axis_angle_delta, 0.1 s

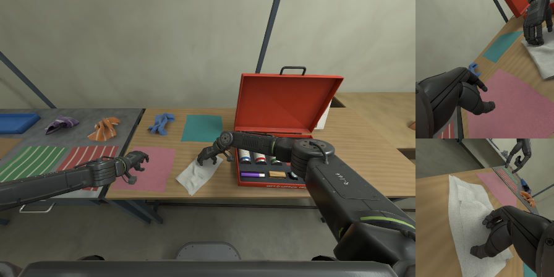R 508 2 13, 0 1 -100, -8 100 1, 51, tips 14 7 105, 18 71 105, 4 71 105, -11 71 102, -23 73 92. L 447 279 102, 17 -3 -98, -95 25 -17, 15, tips 13 -20 105, 12 -59 105, 5 -37 62, -8 -34 56, -18 -33 50. Base. Head 0 49. Camera 131 1 642, 66 0 -75, 0 -100 0

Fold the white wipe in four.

right position: -0.6 0.4 -0.3; rotation: 0.07 0.01 1.00 6.0; gripper: 4.7; thumb: 0.0 0.5 -0.1; index: 0.0 0.0 0.0; middle: -0.1 0.1 0.0; ring: 0.0 0.0 0.0; little: 0.0 0.0 0.0
left position: 0.0 0.0 0.0; gripper: 1.5; thumb: 0.0 0.0 0.0; index: 0.0 0.0 0.0; middle: 0.0 -0.1 0.0; ring: 0.0 0.0 0.1; little: 0.0 0.0 -0.1
base: 0.0 0.0 0.0
head: 0.1 -0.1
